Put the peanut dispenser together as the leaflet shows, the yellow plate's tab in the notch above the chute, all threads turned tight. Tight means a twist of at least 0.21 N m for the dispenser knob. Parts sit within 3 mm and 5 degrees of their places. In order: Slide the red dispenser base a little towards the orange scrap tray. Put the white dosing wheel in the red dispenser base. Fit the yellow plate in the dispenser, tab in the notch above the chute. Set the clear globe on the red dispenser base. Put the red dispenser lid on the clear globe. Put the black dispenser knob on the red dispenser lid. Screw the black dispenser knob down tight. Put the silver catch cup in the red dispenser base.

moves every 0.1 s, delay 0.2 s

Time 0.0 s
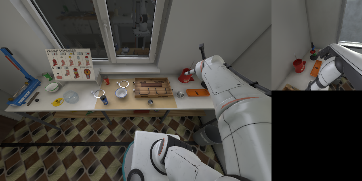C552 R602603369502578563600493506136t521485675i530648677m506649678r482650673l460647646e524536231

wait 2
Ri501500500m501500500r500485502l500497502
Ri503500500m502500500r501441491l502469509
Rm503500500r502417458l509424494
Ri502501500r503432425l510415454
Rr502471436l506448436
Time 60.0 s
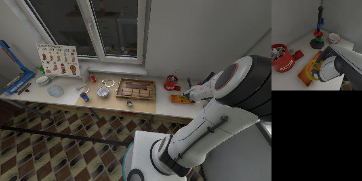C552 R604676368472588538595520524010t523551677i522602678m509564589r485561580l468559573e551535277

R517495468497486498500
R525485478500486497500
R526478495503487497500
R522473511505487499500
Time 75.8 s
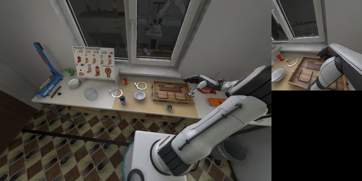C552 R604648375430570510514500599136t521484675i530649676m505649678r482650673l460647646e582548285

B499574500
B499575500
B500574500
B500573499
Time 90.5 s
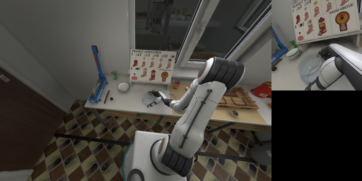C552 R528690371420559509512500599130t521492677i529640678m505645678r482646673l460645647e566556309

Rm500495500r500495500
Rm500495500r500495500
Rm500495500r500495500
Rm500495500r500495500
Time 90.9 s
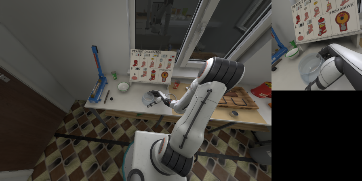C552 R528690371420559509512500599128t521491677i529640678m505639678r483640673l460641649e566556309

Rm500495500r500495500
Rm500495500r500495500l500503498
Rt500504501i500499500m500499500r500499500
Rt500511502i500496501m500499500l500504498
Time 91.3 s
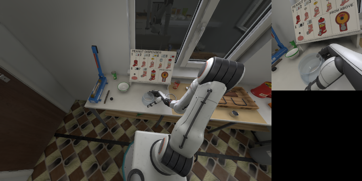C552 R528690371420559509512500599125t521490677i529640678m506634678r483633673l460640649e566556309

Rt500517503i500493501m500498500l500504498
R500498499m500496500r500501500
R500495499t500513502i500493501m500493500
R500489499t500512502
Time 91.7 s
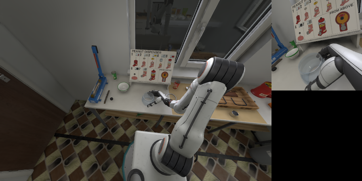C552 R528690371420559509512500599121t521494677i530638679m505634678r483632673l460645647e566556309

R500481499
R503472499
R508466499500501500500
R516464500500503500500
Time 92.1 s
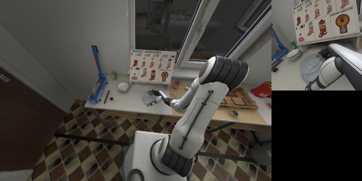C552 R528685371420559510512500599120t521494678i530638678m505634678r483632673l460646646e564552306

R524464499500504500500
R531465500501505501500
R535465501501507501500
R535467501500507500500
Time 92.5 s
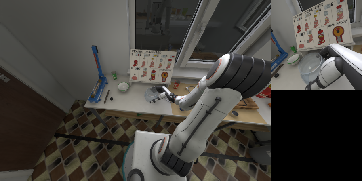C552 R533673371420559512515500599120t521494678i530638678m505634678r483632673l460646646e560543292

R534470502500507500500
R529475503500506500500
R521483502500504500500
R512491501500502500500
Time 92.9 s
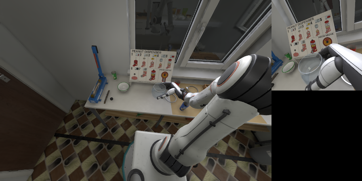C552 R550656372422559522527500596120t521494678i530638679m505634678r483632673l460646646e556537280

R505496501
hold
hold
hold
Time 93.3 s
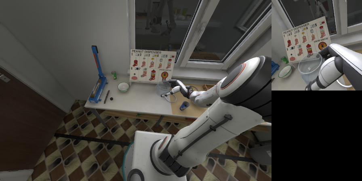C552 R556652373423559525531500595120t521494678i530638679m505634678r483632673l460646646e555536277

hold
B500496500
B500491500
Rt501512502 B500486500
R501499499 B500481500
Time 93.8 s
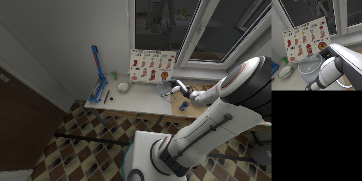C552 R556652373423559525531500595120t521494678i530638679m505634678r483632673l460646646e555536277

B500476500
B500472500
B500468500
B500464500
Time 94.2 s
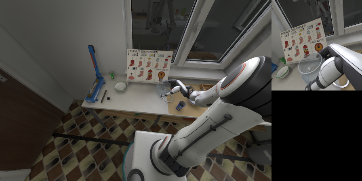C552 R556652373423559525531500595120t521494678i530638679m505634678r483632673l460646646e554536277

B500460500
B500455500
B500452500
B499448500
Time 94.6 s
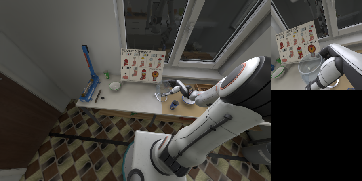C552 R556652373423559525531500595120t521494678i530638679m505634678r483632673l460646646e556536277

B499445500
B500442500
B500439500
B500436500
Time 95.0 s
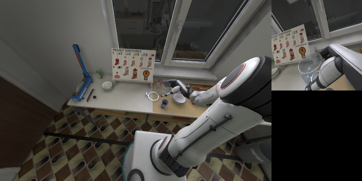C552 R556652373423559525531500595120t521494678i530638679m505634678r483632673l460646646e552536277

B500434500
B500433500
B500429500
B500429500
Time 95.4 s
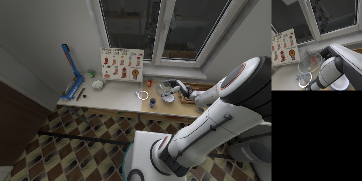C552 R556652373423559525531500595120t521494678i530638679m505634678r483632673l460646646e552536277

B500426500
B499426500
B499424500
B500426500
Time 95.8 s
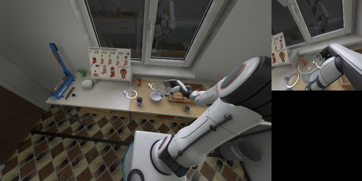C552 R556652373423559525531500595120t521494678i530638679m505634678r483632673l460646646e551536277

B500424500
B500425500
B500427500
B500426500
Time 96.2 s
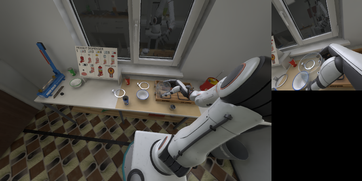C552 R556652373423559525531500595120t521494678i529638679m505634678r483632673l460646646e551536277

B499427500
B499429500
R499499499 B500431500
B500433500
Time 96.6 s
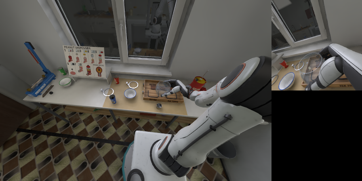C552 R556652373423559525531500595120t521494678i530638679m505634678r483632673l460646646e551536278

B500435500
B500438500
B500440500
B500443500
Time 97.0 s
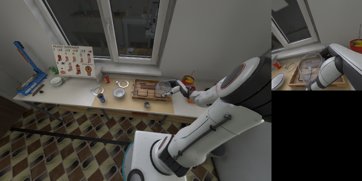C552 R556652373423559525531500595120t521494678i530638679m505634678r483632673l460646646e555536277

B500446500
B500451500
B500454500
B500458500
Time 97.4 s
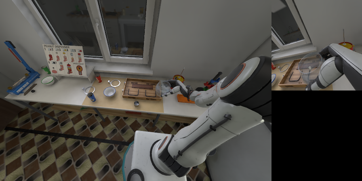C552 R556652373423559525531500595120t521494678i530638679m505634678r483632673l460646646e552536277

B499462500
B499467500
Rt501511501i499493501m501494500 B500471500
B500475500
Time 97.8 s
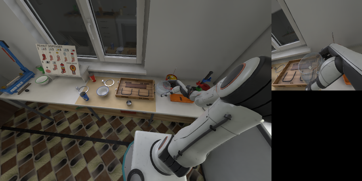C552 R556652373423559525531500595120t521494678i530638679m505634678r483632673l460646646e553536277

B500480500
Rt501512502i500492501m501493500r500499500 B500484500
B500489500
B500494500
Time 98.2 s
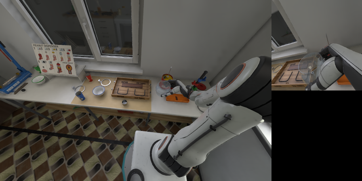C552 R556652373423559525531500595120t521494677i529637678m506634678r483632673l460646646e554536277

hold
hold
R505496503500501500500
R513491508
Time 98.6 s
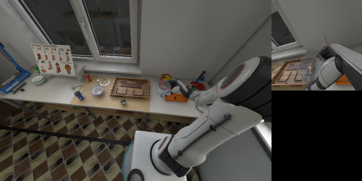C552 R556652373423559525531500595120t522493677i529636679m506633678r483631673l460646646e555536277

R523485515500503500500
R531480521500504500500
R536476524500505500500
R538475525500506499500
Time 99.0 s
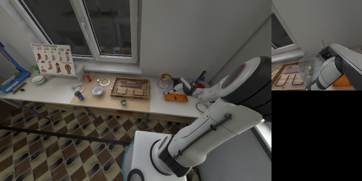C552 R561648376424559527533500594120t522493677i529636679m506633678r483631673l460646646e556536277

R538476524500508499500
R538475525500509500500
R539475525500509500500
R538476524500510499500
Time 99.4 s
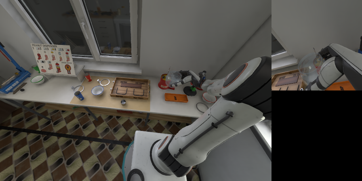C552 R580637389427559534542501591120t522493677i529636679m506633678r483631673l460646646e558537278

R538475524501509499500
R538475524501508499500
R537477523500508499500
R533478522500507500500
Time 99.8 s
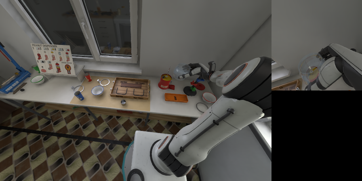C552 R597627400431559542553501585120t522493677i530636679m506633678r483631673l460646646e562539281

R525483516
R516488510501503499500
R507494504
hold
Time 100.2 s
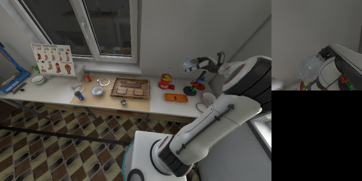C552 R610619409434560546559502581120t522493677i530636679m506633678r483631673l460646646e566542284

hold
hold
hold
hold
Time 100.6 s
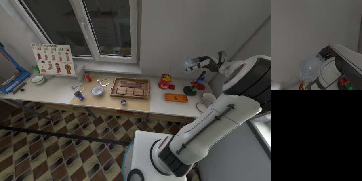C552 R611618410435560547560501580120t522493677i530636679m506633678r483631673l460646646e567542285

R495498501
R489498504
R481499508
R476499511
R471498513
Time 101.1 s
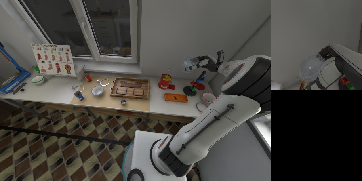C552 R609618411435560548560501580120t522493677i530636679m506633678r483631673l460646646e565542285

R470498514
R470498514
R470498514
R469499514500499500500
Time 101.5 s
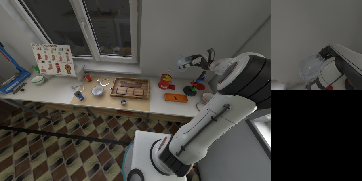C552 R599618416435560547560501580120t522493677i530636679m506633678r483631673l460646646e561540285

R471499513
R476502511
R480507508
R488517505
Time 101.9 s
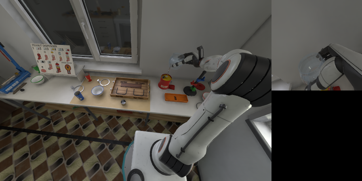C552 R586618423435560547559501581120t522493677i530636679m506633678r483631673l460646646e557539286

R495525502499500500500
R499533500498500499500
R499536499497500498500
R499539499497500497500
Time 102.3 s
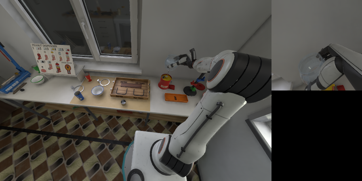C552 R579624427435560547559501581120t522493677i530636679m506633678r483631673l460646646e557541290

R499537499497500497500
R499534499497501498500
R499529499497501498500
R499522499
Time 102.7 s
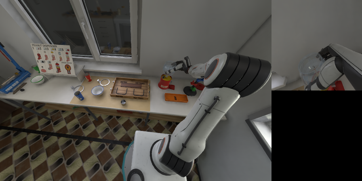C552 R579643427437565543559503581120t522493677i530636679m506633678r483631673l460646646e560545296

R500515499
R500510499
R500506500
R499504500
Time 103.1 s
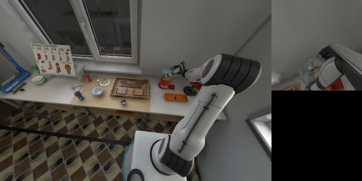C552 R579654427439567542559505580120t522493677i530636679m506633678r483631673l460646646e562548300

R499503500
R498501501
R498501501501500500500
R499501500502500501500
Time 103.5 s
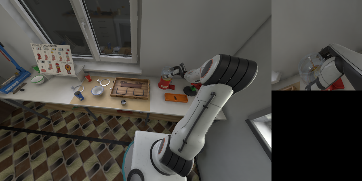C552 R579656427439567542559504580120t522493677i530636679m506633678r483631673l460646646e562549302

R501502498503500502500
R502503497504500503500
R502503496504500504500
R501503496504500503500
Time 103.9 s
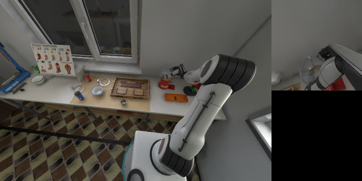C552 R578657427438565543559503580120t522493677i530636679m506633678r483631673l460646646e563550303

R501502497504500502500
R501501497
R501501498501500502500
hold
